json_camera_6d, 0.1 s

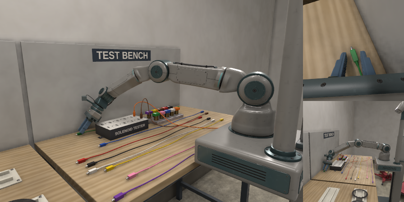R -362 151 1062, -55 82 -15, -49 -17 86, 28. Base. Camera 377, -1 -98 -20
{"arm": {"position": [-0.362, 0.151, 1.062], "rotation": [-0.675, -0.546, -0.495, -0.487, -0.174, 0.856], "gripper": 0.028}, "base": [0.000, 0.000, 0.000]}

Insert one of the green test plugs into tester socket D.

{"arm": {"position": [-0.363, 0.160, 1.065], "rotation": [-0.675, -0.546, -0.496, -0.486, -0.176, 0.856], "gripper": 0.028}, "base": [0.000, 0.000, 0.000]}
